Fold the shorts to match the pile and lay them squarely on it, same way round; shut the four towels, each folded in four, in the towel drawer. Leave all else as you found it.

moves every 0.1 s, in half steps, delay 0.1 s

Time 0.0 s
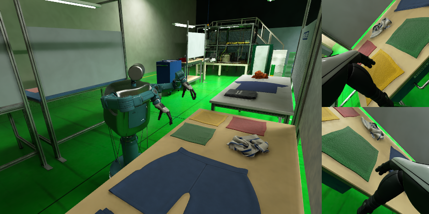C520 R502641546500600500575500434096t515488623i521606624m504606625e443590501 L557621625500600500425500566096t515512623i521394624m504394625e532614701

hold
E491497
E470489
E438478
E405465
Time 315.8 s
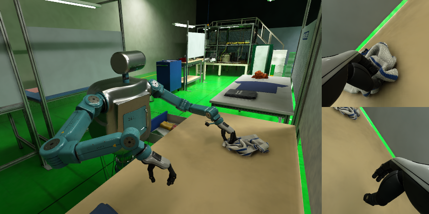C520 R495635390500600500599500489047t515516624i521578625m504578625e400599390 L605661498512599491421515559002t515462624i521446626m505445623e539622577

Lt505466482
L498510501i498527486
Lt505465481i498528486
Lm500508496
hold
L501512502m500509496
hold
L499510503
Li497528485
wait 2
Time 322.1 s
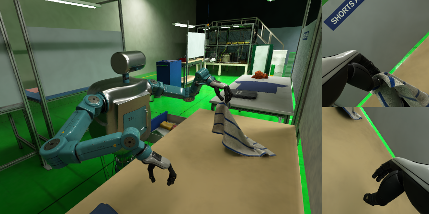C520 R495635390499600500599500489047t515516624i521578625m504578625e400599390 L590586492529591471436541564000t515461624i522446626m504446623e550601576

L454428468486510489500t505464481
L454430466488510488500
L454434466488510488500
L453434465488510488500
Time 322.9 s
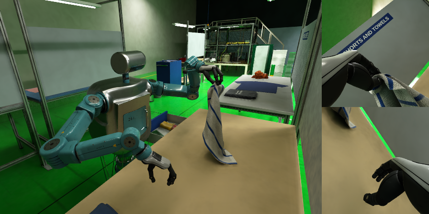C520 R495635390499600500599501489047t515516624i521578625m504578625e400599390 L570556476536579450454562564000t515461624i522446626m504446624e554592560

L456442463485512492500
L460450466488512492500
L466458469490510493500i496530485
L470462472490508493500
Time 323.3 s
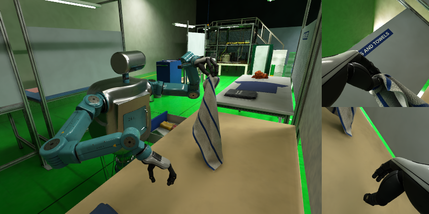C520 R495635390499600500599501489047t515516624i521578625m504578625e400599390 L561544468536571440463570561000t515461624i522446627m504446624e555587551

L474470477493506494500m501510495
L478476481494506496500t505463480
L489486490
hold
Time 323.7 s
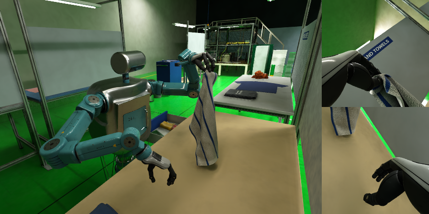C520 R495635390500600500599500489047t515516624i521578625m504578625e400599390 L556538463535567435468574559000t515461624i522447627m505446624e554583546

L500500500
hold
hold
hold
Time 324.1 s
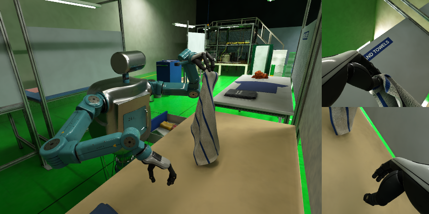C520 R495635390500600500599500489047t515516624i521578625m504578625e400599390 L556538463535567435468574559000t515461624i522447627m505446624e554583545

hold
hold
hold
hold
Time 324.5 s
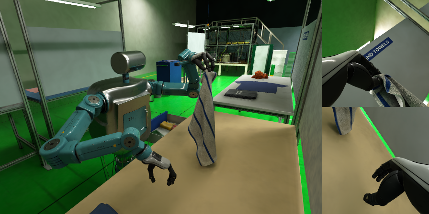C520 R495635390500600500599500489047t515516624i521578625m504578625e400599390 L556538463535567435468574559000t515461624i522447627m505446624e554583545

hold
hold
hold
hold
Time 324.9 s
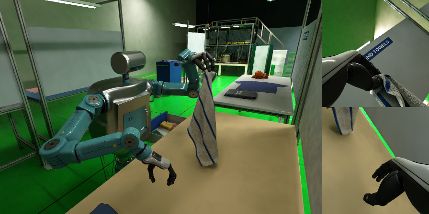C520 R495635390500600500599500489047t515516624i521578625m504578625e400599390 L556538463535567435468574559000t515461624i522447627m505446624e554583545

hold
hold
hold
hold
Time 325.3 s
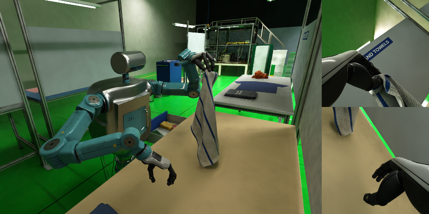C520 R495635390500600500599500489047t515516624i521578625m504578625e400599390 L556538463535567435468574559000t515461624i522447627m505446624e554583545

hold
hold
hold
hold
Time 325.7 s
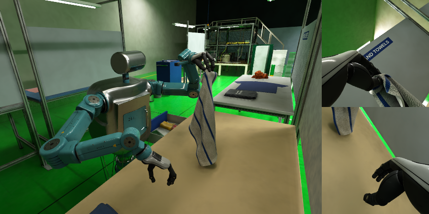C520 R495635390500600500599500489047t515516624i521578625m504578625e400599390 L556538463535567435468574559000t515461624i522447627m505446624e554583545

hold
hold
hold
hold
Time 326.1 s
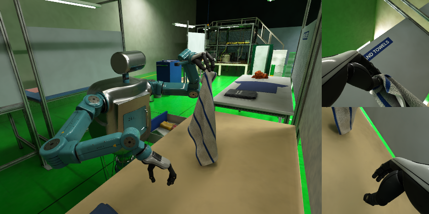C520 R495635390500600500599500489047t515516624i521578625m504578625e400599390 L556538463535567435468574559000t515461624i522447627m505446624e554583545

hold
hold
hold
hold
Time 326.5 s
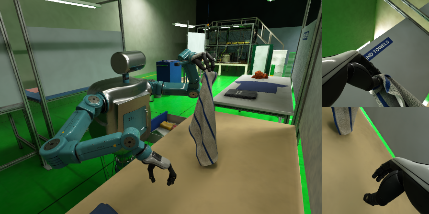C520 R495635390500600500599500489047t515516624i521578625m504578625e400599390 L556538463535567435468574559000t515461624i522447627m505446624e554583545

hold
hold
hold
hold
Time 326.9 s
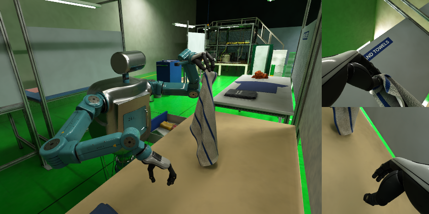C520 R495635390500600500599500489047t515516624i521578625m504578625e400599390 L556538463535567435468574559000t515461624i522447627m505446624e554583545

hold
hold
hold
hold
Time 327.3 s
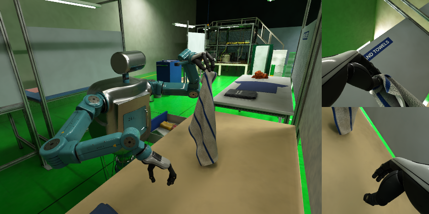C520 R495635390500600500599500489047t515516624i521578625m504578625e400599390 L556538463535567435468574559000t515461624i522447627m505446624e554583545

hold
hold
hold
hold
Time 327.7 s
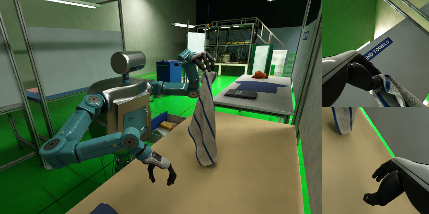C520 R495635390500600500599500489047t515516624i521578625m504578625e400599390 L556538463535567435468574559000t515461624i522447627m505446624e554583545

hold
hold
hold
hold
